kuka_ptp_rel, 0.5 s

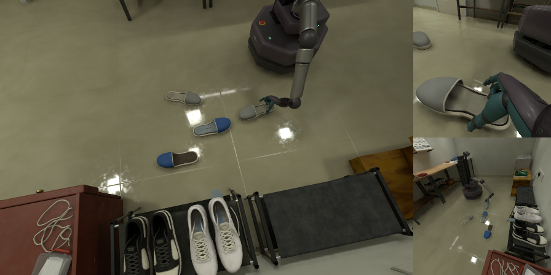R joints 26 91 8 48 133 -77 12, 485 -340 53, 1 -50 -87, -100 -2 0, 66, tips 15 -9 124, 15 102 125, 7 44 74, -10 40 66, -21 39 59. Torso joints 79. Base. Camera 1086 -887 1308, -36 6 -93, 26 96 -3

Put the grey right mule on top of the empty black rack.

PTP_REL {A1 0.24, A2 4.89, A3 0.34, A4 -6.22, A5 -0.42, A6 -0.90, A7 -1.46}
GRIP(66.3)
